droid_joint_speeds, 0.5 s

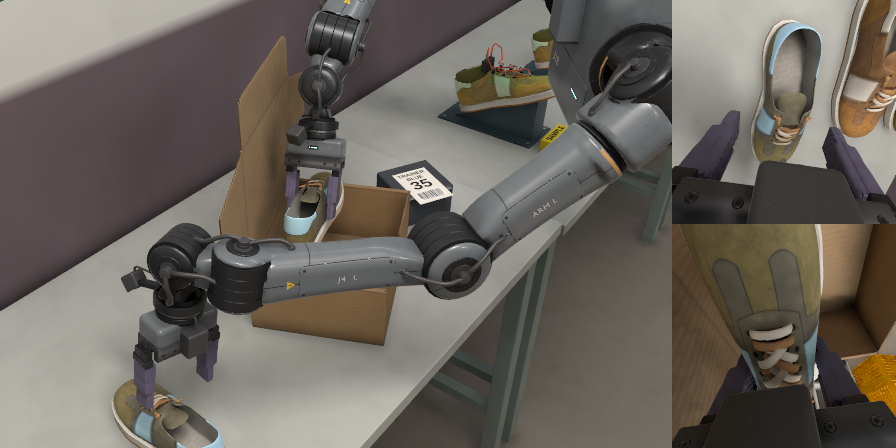R joints 103 10 -115 91 -41 11 -84, 504 85 176, 7 42 -91, -98 18 0, 59. L joints 48 16 8 52 -33 -93 151, 677 429 116, 13 14 -98, 69 70 19, 88. Torso joints 413. Base. Camera 437 1156 930, 2 -81 -59, -100 -2 0

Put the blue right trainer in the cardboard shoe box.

[-0.39, -0.12, -0.19, -0.31, 0.22, -0.15, -0.23, 0.47, 0.05, 0.06, -0.21, -0.37, 0.22, 0.35, -0.06, 0.06, 0.000, 0.000, 0.000, 0.000]
